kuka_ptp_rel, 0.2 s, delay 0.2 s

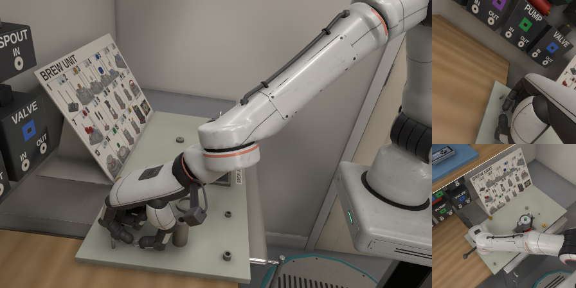R joints -35 30 100 -64 34 75, 653 332 863, 3 -1 -100, 100 -6 3, 1, tips 25 50 154, 26 82 156, 9 62 105, -14 57 93, -30 56 84. Torso joints 478. Base. Camera 497 716 1342, 7 -86 -51, -98 -15 12

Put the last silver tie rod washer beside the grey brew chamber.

PTP_REL {A1 0.25, A2 -3.76, A3 -0.78, A4 4.85, A5 3.24, A6 -7.75}
GRIP(0.0)
SET_index({index_x -0.3, index_y 1.7, index_z -0.2})
SET_middle({middle_x 0.1, middle_y -0.5, middle_z -3.8})
SET_ring({ring_x 0.1, ring_y 0.1, ring_z -3.7})
SET_little({little_x 0.4, little_y 1.1, little_z -3.4})
